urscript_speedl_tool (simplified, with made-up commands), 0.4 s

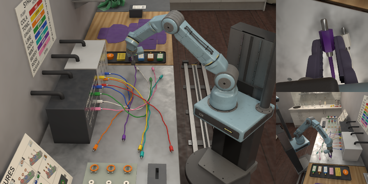R -85 1043 1822, -14 91 40, 94 -1 35, 16. Base. Camera 1128, -2 58 81, 100 3 0

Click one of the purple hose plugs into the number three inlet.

speedl(in_tool([-0.064, -0.072, -0.100, 0.31, 0.00, -0.65]), a=5)
rq_move(253)
set_base([0.000, 0.000, 0.000])
